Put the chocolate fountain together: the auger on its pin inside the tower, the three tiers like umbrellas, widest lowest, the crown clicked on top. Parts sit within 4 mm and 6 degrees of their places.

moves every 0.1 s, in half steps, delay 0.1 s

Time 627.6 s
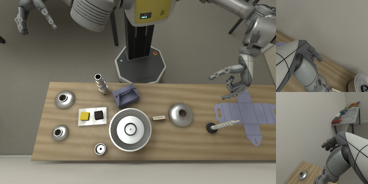C568 R402619364518559421402501478104t509490633i525612635m507613635r489613631e468579348 L586633307430563468442475578050t511498634i516410635m507453581r489456571e655632402

L581568486478480495500t502490500i500505500
L579568486478480495500t502490500i500505500
L577568486478482495500t502490500i500503500
L577568486480482497500t501496500i500501500
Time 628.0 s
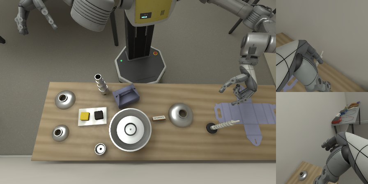C568 R402619364518559421402501478104t509490633i525612635m507613635r489613631e468579348 L604648303437560450431489572034t513486634i516418636m507453580r489456571e663641415

L571564485482484497500t500492499i501512498m500500498r500500499
L565560485486488497500t500502500i500501500m500500499r501500500
L555552487490492498500t500499500m500500501
L547544486494492498500i500496500m500500501
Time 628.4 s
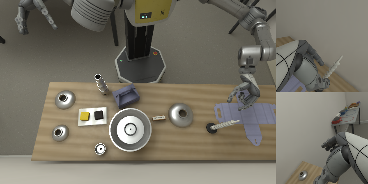C568 R403619364518559421402501478104t509490633i525612635m507613635r489613631e468579348 L619661299444554437425498566026t513481634i517424635m507453579r489456571e666650423

L537534488t501497500i500498500
L527528489498498500500r499500500
L518520491
L508512494
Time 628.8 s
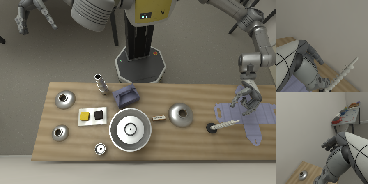C568 R403619364518559421402501478104t509490633i525612635m507613635r489613631e468579348 L627669296446553435423500564026t514479634i517420635m507453580r489457571e666654426

L502504496
hold
hold
hold
hold
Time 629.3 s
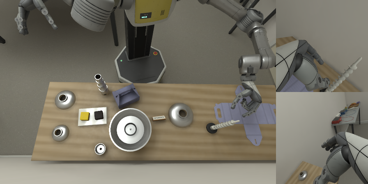C568 R403619364518558421402501478104t509490633i525612635m507613635r489613631e468579348 L628670295446553435423500564026t514479634i517420635m507453580r489457571e665655425

hold
L498496504
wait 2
L498498502
L490500498
L479504489
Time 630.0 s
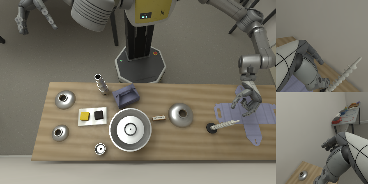C568 R403619364518558421402501478104t509490633i525612635m507613635r489613631e468579348 L627670295446553435423500564026t514479634i517420635m507453580r489457571e665655425

L461510476
L452516466
L452518460e462528448
L458518458
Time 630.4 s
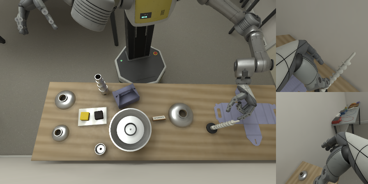C568 R403619364518559421402501478104t509490633i525612635m507613635r489613631e468579348 L621672290446553435423500564026t514479634i517420635m507453580r489457571e662658419

L466514464
L475508473
L483504483
L490502490
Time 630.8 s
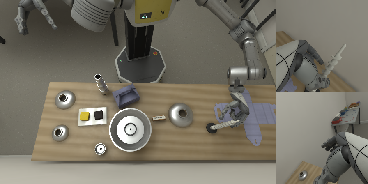C568 R403619364518559421402501478104t509490633i525612635m507613635r489613631e468579348 L613676282446553435423500564026t514479634i517420635m507453580r489457571e655662411

hold
L498498500
hold
hold
Lt500499500i499501500
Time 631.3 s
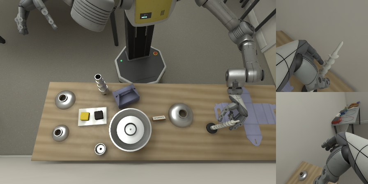C568 R402619364518558421402501478104t509490633i525612635m507613635r489613631e468579348 L612677280446553435423500564026t514479634i517420635m507453580r489457571e654662409

Lt501496500i500504500
Li500504500
Lt501496500i500505500
Lt501497500i500505500
Lt500497500
Lt501497500i500505500
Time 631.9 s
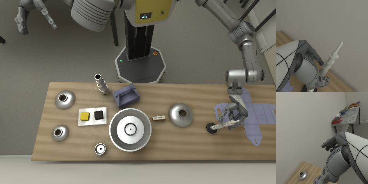C568 R402619364518559421402501478104t509490633i525612635m507613635r489613631e468579348 L612677280446553435423500564019t515474634i517425635m507453580r489457571e654662409

Lt501497500i500505500
Lt501497500i500505500
Lt501497500i500505500
Lt500497500i500505500
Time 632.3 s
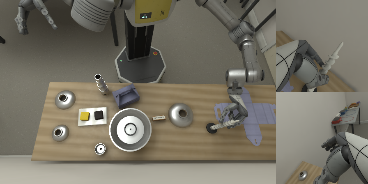C568 R402619364518559421402501478104t509490633i525612635m507613635r489613631e468579348 L612677280446553435423500564013t515471634i517431636m507453580r489457571e654662409

Lt500497500i500505500
Li500504499
Lt500491498i501509497m500500498r500500498
Lt501484495i502515494m500500496r500500497
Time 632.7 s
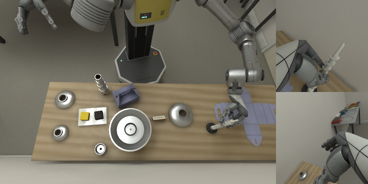C568 R402619364518558421402501478104t509490633i525612635m507613635r489613631e468579348 L612676280446553435423500564010t515470634i517434636m507453580r489457571e654662409

Lt502483495i503515494r500500497
Lt502482495i503516495m500500497r500500497
Lt502482495i503516495m500500497r500500497
Lt501483495m500500497r500500497
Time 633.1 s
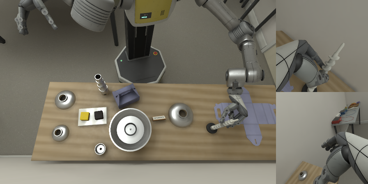C568 R403619364518559421402501478104t509490633i525612635m507613635r489613631e468579348 L612677280446553435423500564008t515469634i517436635m507453576r489456568e654662409

Lt501483495i502517494m500500497r500499497
Lt501483495m500500497r500499497
L500496502t501483495m500500497r500499497
L500488502t502483495m500500497r500499497
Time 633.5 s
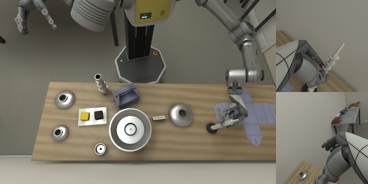C568 R402619364518559421402501478104t509490633i525612635m507613635r489613631e468579348 L612677280446553435423500564008t515468634i517436636m507453573r489456564e654662409

L500476504t502483495m500500497
L498468504t502483495m500499497r500499498
L496464502t502483495r500499499
L482464499t501483495
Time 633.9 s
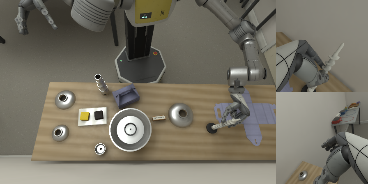C568 R403619364518559421402501478104t509490633i525612635m507613635r489613631e468579348 L612673280446553435423500564008t515468634i517436636m507452569r489455561e654660409

L464464498500504500500t501483495
L438462497500508500500t501483495
L416460496500512500500t501483495
L402460495500514500500t501483495
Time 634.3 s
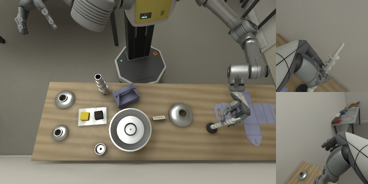C568 R403619364518558421402501478104t509490633i525612635m507613635r489613631e468579348 L605665280444553436425500566009t515468634i517436636m507451568r489454560e653657405

L398462493500516500500t501483495
L398462493500518500500t501483495
L398462493500520500500t501483495
L396464495500520500500t501483495e452488454
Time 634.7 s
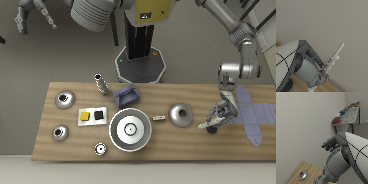C568 R402619364518559421402501478104t509490633i525612635m507613635r489613631e468579348 L583657278437553443433500574009t515468634i517436636m507451568r489454560e645653396

L396466495498522500500t501483495e450490456
L398464497498522500500t501483495e448486455
L400464497500522500500t501483495e446484457
L398462499500520500500t501483495
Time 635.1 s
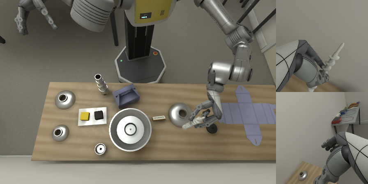C568 R402619364518559421402501478104t509490633i525612635m507613635r489613631e468579348 L561650277429553453445500584009t515468634i517436636m507451568r489454560e636650386

L396464501500520502500t501483495
L396470501500520502500t501483495
L396476499500518500500t501483495
L394482495498516500500t501483495
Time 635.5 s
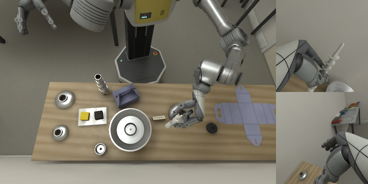C568 R402619364518559421402501478104t509490633i525612635m507613635r489613631e468579348 L538644277423553465458499591009t515468634i517436636m507451568r489454560e623645378

L396488493498516502500t501483495
L406494494500512502500t501483495
L418500494500508500500t501483495e429498479
L428506497t501483495
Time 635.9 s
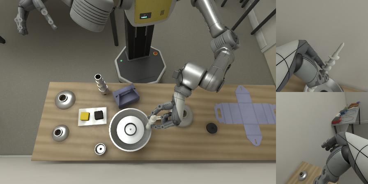C568 R402619364518559421402501478104t509490633i525612635m507613635r489613631e468579348 L516641275419553474469499595009t515468634i517436636m507451568r489454560e608642371

L440512497498502500500t501483495
L454514500t501483495
L468514500t501483495
L482512501t501483495
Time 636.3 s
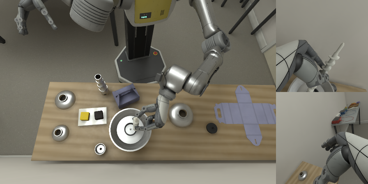C568 R402619364518559421402501478104t509490633i525612635m507613635r489613631e468579348 L502644274419553476472500596009t515468634i517436636m507451568r489454560e597642368

L490508502t501483495
Lt501483495
L502500504t501483495
Lt501483495
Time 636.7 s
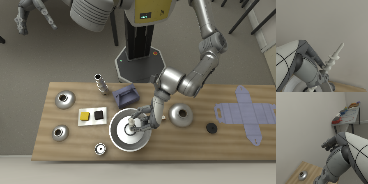C568 R402619364518559421402501478104t509490633i525612635m507613635r489613631e468579348 L499646274419553476471500596009t515468634i517436636m507451568r489454560e594643368

Lt501483495
Lt501483495
Lt501483495
Lt501483495
L504496504t501483495
Lt501483495
Lt501483495
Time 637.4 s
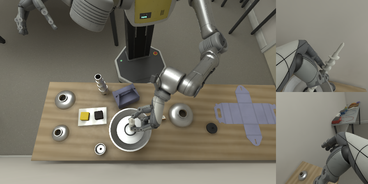C568 R402619364518559421402501478104t509490633i525612635m507613635r489613631e468579348 L499646274419553476471500596009t515468634i517436636m507451568r489454560e595643368

Lt501483495
Lt501483495
L500498504t501483495
L496500502502500500500t501483495
L492502502504500500500t500483495
L494502502t500483495
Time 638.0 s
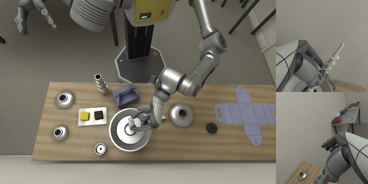C568 R402619364518559421402501478104t509490633i525612635m507613635r489613631e468579348 L499647274419553476471499596009t515468634i517436636m507451568r489454560e594643368

L496506502502500502500t500483495
L496506502t500483495
L498506502502500500500t500483495
L500508504t500483495
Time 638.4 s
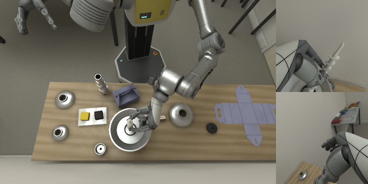C568 R402619364518559421402501478104t509490633i525612635m507613635r489613631e468579348 L497648273418553477471497596009t515468634i517436636m507451568r489454560e593643368

L500508504t500483495
L500508504t500483495
L502508502t500483495
L502508502t500483495
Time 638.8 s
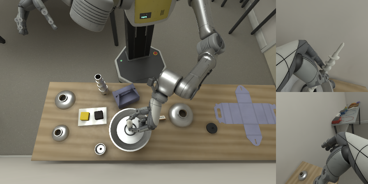C568 R402619364518559421402501478104t509490633i525612635m507613635r489613631e468579348 L497651273419553477471497596009t515468634i517436636m507451568r489454560e592644368

L502508504t500483495
L502508504t500483495
L502506504t500483495
L502508502t500483495
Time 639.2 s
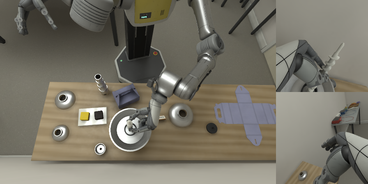C568 R402619364518559421402501478104t509490633i525612635m507613635r489613631e468579348 L497653273419554477471497596009t515468634i517436636m507451568r489454560e593645368

L502508502t500483495
L502508504t500483495
L502508504t500483495
L502508504t500483495
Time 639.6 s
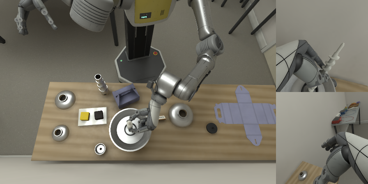C568 R402619364518559421402501478104t509490633i525612635m507613635r489613631e468579348 L497655273419553477471497596009t515468634i517436636m507451568r489454560e593646368

L502506504t500483495
Lt500483495
Lt500483495
Lt500483495
Lt500483495
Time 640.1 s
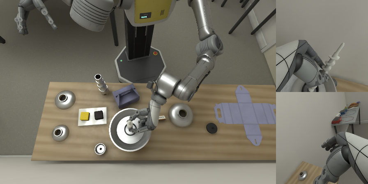C568 R402619364518558421402501478104t509490633i525612635m507613635r489613631e468579348 L497656274419553477471497596009t515468634i517436636m507451568r489454560e593647369

Lt500491498i502508498
Lt500499500i500501500
Lt500501500i500499500
hold
Lt500501500i500499500
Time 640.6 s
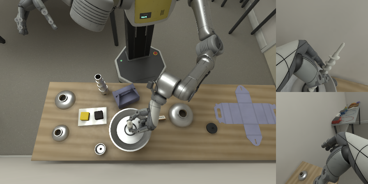C568 R402619364518558421402501478104t509490633i525612635m507613635r489613631e468579348 L497656274419553477471497596011t515470634i517434636m507451568r489454560e593647369

L500498502
Lt499505500i499495500m500500501
Lt499508499i499489499m500499504r500502505
Lt499507500i499491500m500500505r500501506
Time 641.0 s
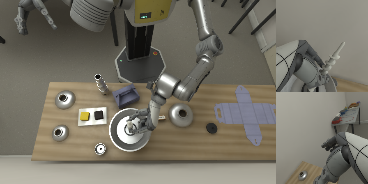C568 R402619364518559421402501478104t509490633i525612635m507613635r489613631e468579348 L497657273419554477471497596015t515473634i517431636m507451568r489454560e593647369

Lt500503500i500494500m500503506r500501506
Lt500499500m500502507r500501506
Lt500497500m500500504r500501505
Lm500499504
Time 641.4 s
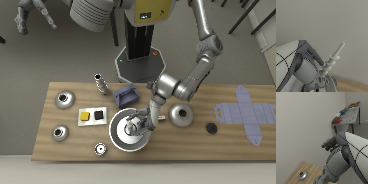C568 R402619364518559421402501478104t509490633i525612635m507613635r489613631e468579348 L497657273419553477471497596022t514477634i516423636m507454576r489456569e593647369

hold
hold
L512494507m500500502
L524492509
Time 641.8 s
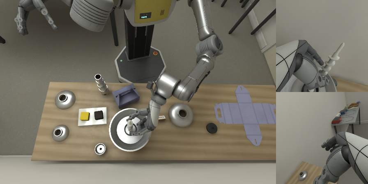C568 R402619364518559421402501478104t509490633i525612635m507613635r489613631e468579348 L497656273419553477471497596021t514475634i517423636m507453579r489456571e593647369

L537490514
L545490518500502500500e538514510
L545492526500504500500
L536494536500508500500t500502500i500499500
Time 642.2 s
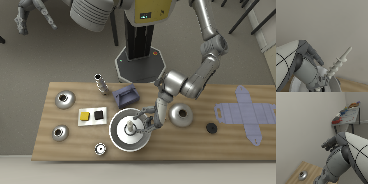C568 R402619364518558421402501478104t509490633i525612635m507613635r489613631e468579348 L505655276419554478472497596021t514475634i517423636m507453580r489456571e599648370

L519500559500516500500t499505500i500495500
L502508580500522502500t499508500i500492500
L486512591498530502500t499508500i500492500
L472514593498534500500
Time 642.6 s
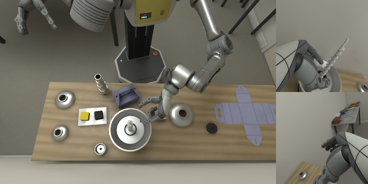C568 R402619364518559421402501478104t509490633i525612635m507613635r489613631e468579348 L508656290416553487483498599029t513481634i517417636m507453580r489456571e610653374

L458516588498538500500e501538512
L448518582500538500500
L438520573500538502500
L431520569500536502500
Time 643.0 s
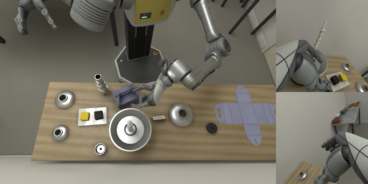C568 R402619364518559421402501478104t509490633i525612635m507613635r489613631e468579348 L498660308416553508509499600035t513485634i517414636m507453580r489456571e612659376

L433518561498530502500
L437516551498524500500
L446518543500516500500
L454516536500510502500
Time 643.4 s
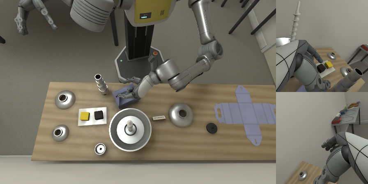C568 R402619364518559421402501478104t509490633i525612635m507613635r489613631e468579348 L485664320419553525529500596035t513485634i517414636m507453580r489456571e604664376

L465512526500506502500
L471510521
L481506513
L490502508
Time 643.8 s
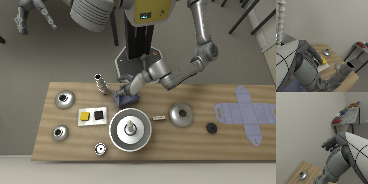C568 R402619364518559421402501478104t509490633i525612635m507613635r489613631e468579348 L477667325420553528533500595035t513485634i517414636m507453580r489456571e599667375

L496500504
hold
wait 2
L492500508
L479504511
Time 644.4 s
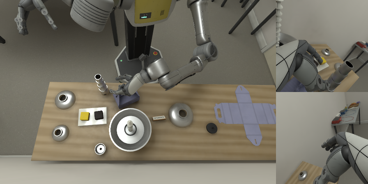C568 R402619364518559421402501478104t509490633i525612635m507613635r489613631e468579348 L476668325420553528532500595035t513485634i517414636m507453580r489456571e598667375

L461510516
L449516520498498498500e458508496
L445518523e456508498
L449516522
